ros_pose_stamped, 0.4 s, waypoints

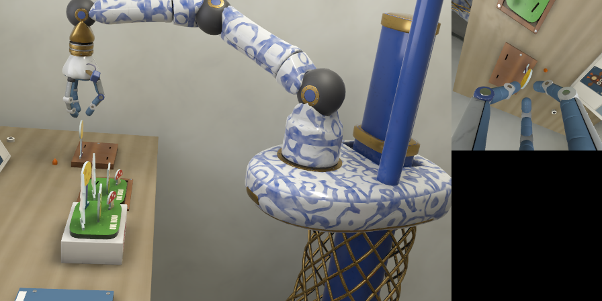R 546 -359 148, 0 -1 -100, 95 -32 0, 26, tips 0 -21 146, 19 11 147, -19 10 146. Camera 815 1051 622, -42 -83 -36, -91 41 11
pose: {position: {x: 0.5459, y: -0.3592, z: 0.1481}, orientation: {x: 0.812, y: 0.584, z: -0.003, w: 0.004}}
gripper: {position: 0.0263}
thumb: {thumb_x: 0.0000, thumb_y: -0.0208, thumb_z: 0.1464}
index: {index_x: 0.0186, index_y: 0.0107, index_z: 0.1468}
middle: {middle_x: -0.0186, middle_y: 0.0102, middle_z: 0.1464}

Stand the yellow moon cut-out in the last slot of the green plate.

pose: {position: {x: 0.5475, y: -0.3577, z: 0.1056}, orientation: {x: 0.815, y: 0.580, z: -0.004, w: 0.005}}
gripper: {position: 0.0264}
thumb: {thumb_x: 0.0000, thumb_y: -0.0209, thumb_z: 0.1464}
index: {index_x: 0.0188, index_y: 0.0107, index_z: 0.1469}
middle: {middle_x: -0.0186, middle_y: 0.0103, middle_z: 0.1463}
